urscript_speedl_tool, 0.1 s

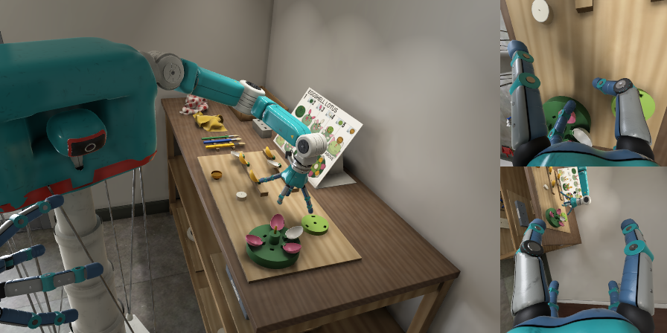R -206 340 322, 63 24 74, 76 -37 -53, 126, tips 0 -73 123, 72 0 123, 0 72 123, -72 0 123. L 162 666 953, -24 96 12, 50 2 87, 40, tips 0 26 123, 91 0 113, 0 -27 123, -95 0 109. Base. Camera 769, 4 51 86, 100 -8 0

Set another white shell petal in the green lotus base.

speedl(in_tool([0.000, 0.000, 0.000, 0.00, 0.00, 0.00]), a=5) # right
rq_move(0) # right
set_thumb([0.000, 0.000, 0.000]) # right
set_index([0.000, 0.000, 0.000]) # right
set_middle([0.000, 0.000, 0.000]) # right
set_ring([0.000, 0.000, 0.000]) # right
speedl(in_tool([0.144, 0.170, 0.053, -0.51, 0.02, 1.84]), a=5) # left
rq_move(174) # left
set_thumb([0.000, 0.000, 0.000]) # left
set_index([0.000, 0.000, 0.000]) # left
set_middle([0.000, 0.000, 0.000]) # left
set_ring([-0.006, 0.000, -0.009]) # left
set_base([0.000, 0.000, 0.00])
